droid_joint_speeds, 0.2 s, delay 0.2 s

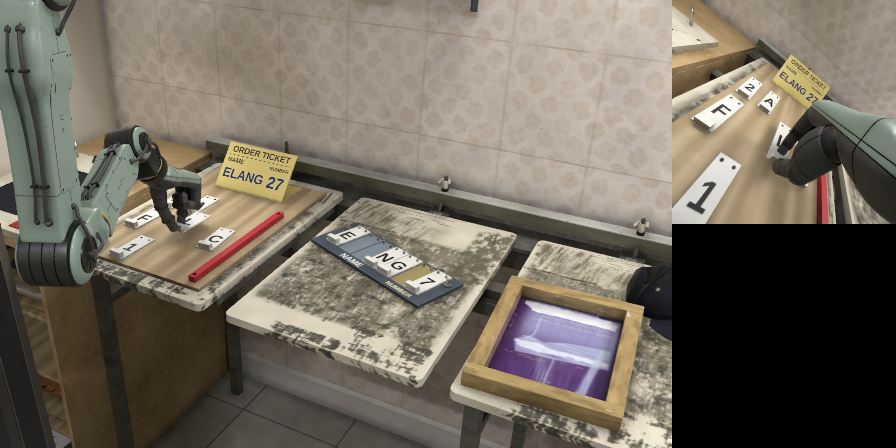R joints -76 -15 118 -16 -67 27, 193 381 59, 3 4 -100, 63 78 5, 0, tips 20 42 148, 22 69 150, 8 54 77, -14 51 69. Torso joints 726. Base. Camera 294 -1087 800, 15 87 -46, 99 -16 1

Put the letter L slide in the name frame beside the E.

[0.50, 0.05, 0.12, 0.23, -0.08, -0.38, 1.00, 0.000, 0.000, 0.000, 0.000, 0.000, 0.000, 0.000, 0.000, 0.000, 0.000, 0.000, 0.000, 0.000, 0.000, 0.000, 0.00]
